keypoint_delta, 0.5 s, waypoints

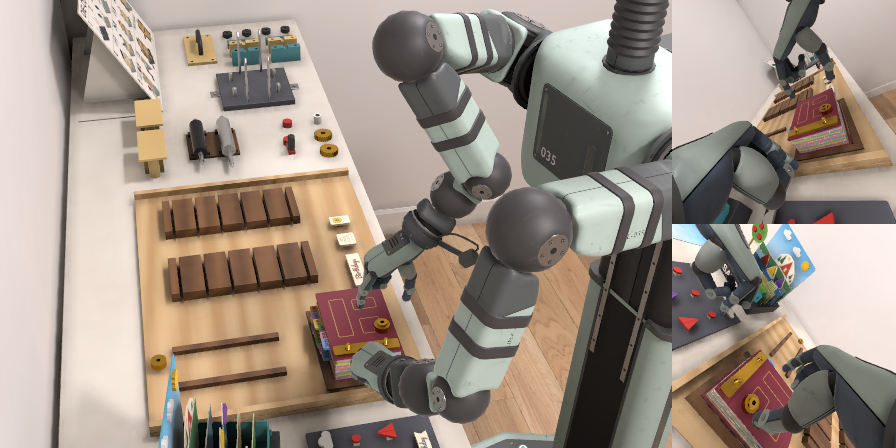R 80 949 1061, -4 100 2, -96 -3 -27, 41, tips 13 4 104, 13 78 106, 5 37 62, -9 34 55. L 69 986 928, 5 93 37, 68 25 -69, 0, tips 18 -36 68, 15 -38 104, 5 -36 63, -8 -34 56. Base. Camera 1087, 0 60 80, 100 -1 0

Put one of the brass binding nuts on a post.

R506500502460500510513499495t500512500i500486499m500500499r500500499 L500500499t501499500i499499500m500500500r500500499 B500500500
